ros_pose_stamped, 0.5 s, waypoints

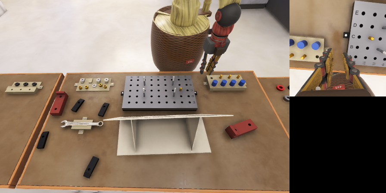R 405 -44 142, 0 -1 -100, -20 -98 1, 23. Base. Camera 858 -497 709, -57 15 -81, 31 95 -4
pose: {position: {x: 0.4046, y: -0.0439, z: 0.1417}, orientation: {x: 0.995, y: -0.100, z: 0.000, w: 0.006}}
gripper: {position: 0.0228}
base: {forward: 0.0000, left: 0.0000, turn_left: 0.000}

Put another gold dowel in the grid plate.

pose: {position: {x: 0.3998, y: 0.0753, z: 0.1288}, orientation: {x: 0.987, y: -0.158, z: -0.002, w: 0.000}}
base: {forward: -0.0001, left: 0.0000, turn_left: 0.000}
